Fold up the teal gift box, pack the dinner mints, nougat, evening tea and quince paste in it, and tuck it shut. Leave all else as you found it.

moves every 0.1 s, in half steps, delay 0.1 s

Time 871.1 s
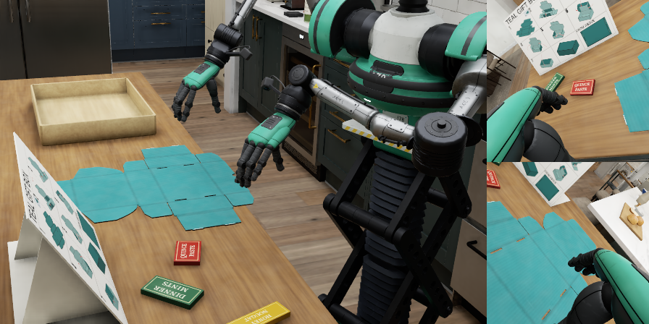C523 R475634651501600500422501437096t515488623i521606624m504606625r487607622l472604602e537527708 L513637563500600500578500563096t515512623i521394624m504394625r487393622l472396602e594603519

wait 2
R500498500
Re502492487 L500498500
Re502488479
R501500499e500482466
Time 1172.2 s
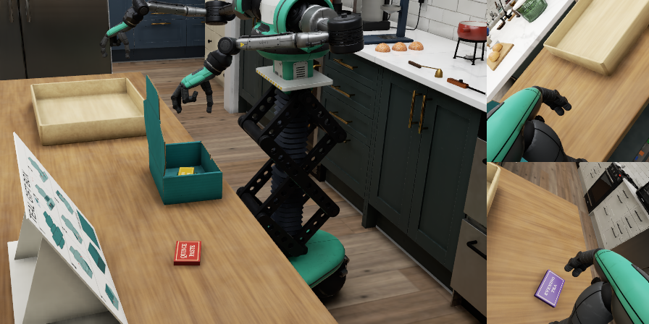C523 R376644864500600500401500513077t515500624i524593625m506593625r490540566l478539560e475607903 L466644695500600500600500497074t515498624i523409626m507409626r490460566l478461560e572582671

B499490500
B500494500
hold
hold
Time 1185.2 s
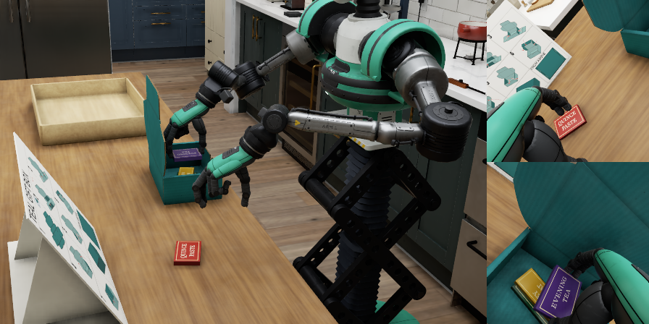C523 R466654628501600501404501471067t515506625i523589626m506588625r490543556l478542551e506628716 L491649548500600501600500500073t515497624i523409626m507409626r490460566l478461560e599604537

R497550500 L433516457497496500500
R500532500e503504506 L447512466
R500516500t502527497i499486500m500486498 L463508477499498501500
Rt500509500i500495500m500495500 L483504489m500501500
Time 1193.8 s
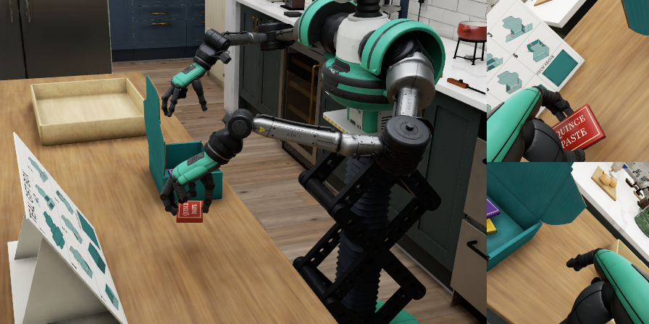C523 R462644689500600501411500455096t515488623i523603625m506606625r490540566l479539560e528605773 L475651551500600500600500507049t515485624i523421625m506421625r490458556l478459551e583612542

L508486599500492500500
L509486601500492500500
L506486600501490499500e472512514
L506486600501490499500e463512517
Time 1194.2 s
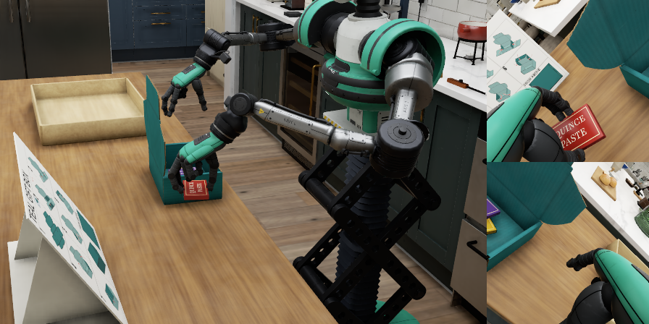C523 R462644689500600501411500455096t515488623i523603625m506606625r490540566l479539560e528605773 L477648573500600500599500514049t515485624i523421625m506421625r490458556l478459551e579615544

L508486599500492500500
L508486599500492500500
L508484599500492500500
L508486599501492499500
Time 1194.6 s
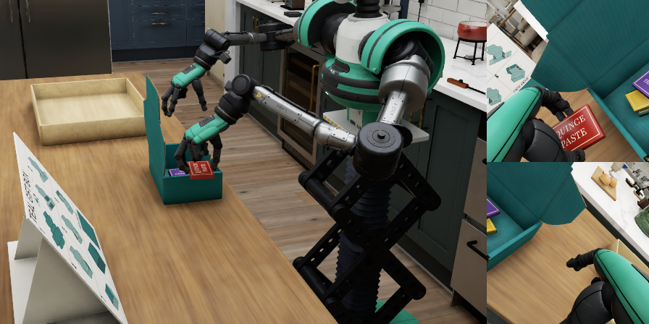C523 R462644689500600501411500455096t515488623i523603625m506606625r490540566l479539560e527605773 L478645591499600500598501520049t515485624i523421625m506421625r490458556l478459551e573618548

L508486599501492499500
L508486599500492500500
L508488593499492499500
L505490574499494499500e453502543
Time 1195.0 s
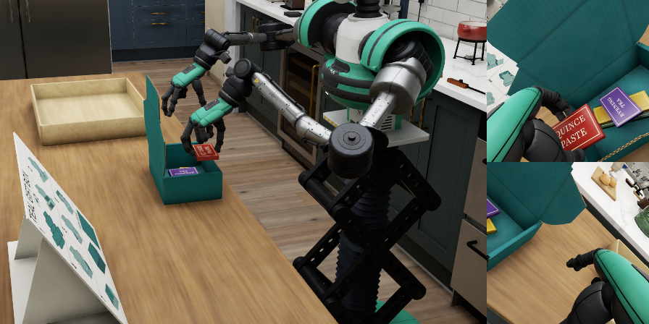C523 R462644689500600501411500455096t515488623i523603625m506606625r490540566l479539560e527605773 L480643613500600500597500526049t515485624i523421625m506421625r490458556l478459551e561622558

L504492550500496500500e469498528
R501498499 L503496523
L501498507
hold
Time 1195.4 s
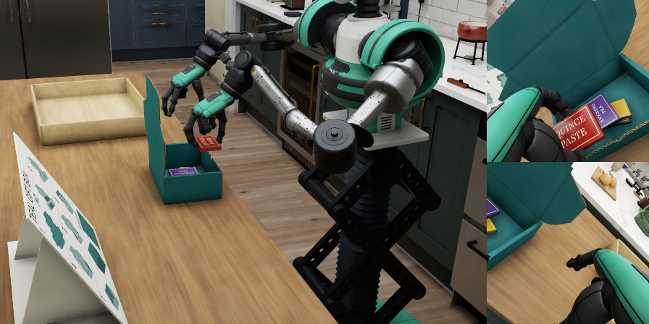C523 R462644689500600501411500455096t515488623i523603625m506606625r490540566l479539560e527605773 L480641622500600500596500529049t515485624i523421625m506421625r490458556l478459551e553623565

hold
L500500500
hold
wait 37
L489504506
